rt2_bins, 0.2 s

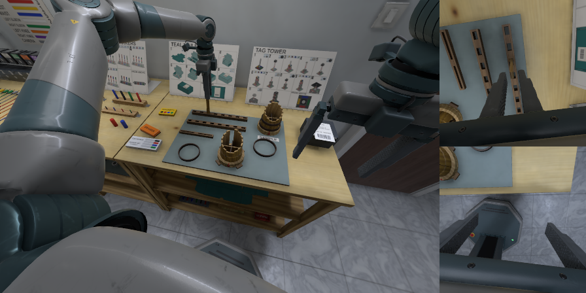R 399 -130 244, 0 0 -100, 0 -100 0, 128. L 722 331 135, 0 -1 -100, 99 17 0, 22. Base. Camera 128 30 521, 60 24 -76, 37 -93 0

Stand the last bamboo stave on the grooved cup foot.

0 128 128 128 128 128 128 0 127 128 128 128 128 128 254 128 128 128
